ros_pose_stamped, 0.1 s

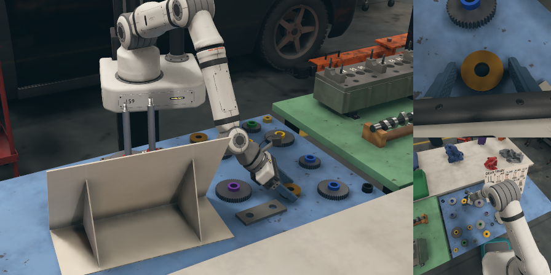R 637 360 16, 14 73 -67, 98 -18 1, 73. Base. Camera 1887 -135 902, -86 18 -48, 19 98 2
pose: {position: {x: 0.6371, y: 0.3597, z: 0.0159}, orientation: {x: -0.702, y: -0.585, z: -0.315, w: 0.257}}
gripper: {position: 0.0734}
base: {forward: 0.0000, left: 0.0000, turn_left: 0.000}

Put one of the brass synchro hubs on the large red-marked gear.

pose: {position: {x: 0.6369, y: 0.3589, z: 0.0155}, orientation: {x: -0.700, y: -0.588, z: -0.313, w: 0.259}}
gripper: {position: 0.0393}
